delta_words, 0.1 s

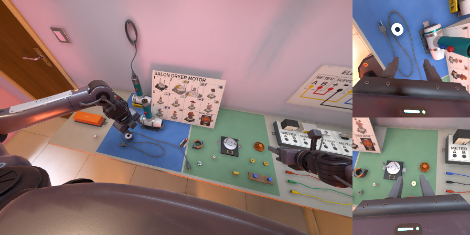R 425 529 220, 2 79 62, 100 0 -4, 39. L -216 576 357, 5 97 22, 63 -20 75, 59. Base. Camera 755, 0 81 59, 100 0 0

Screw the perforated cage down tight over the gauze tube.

R right 0 tipaway 0 L left 19 down 17 away 5 tipnear 3 ccw 8 tipright 1 B500500500
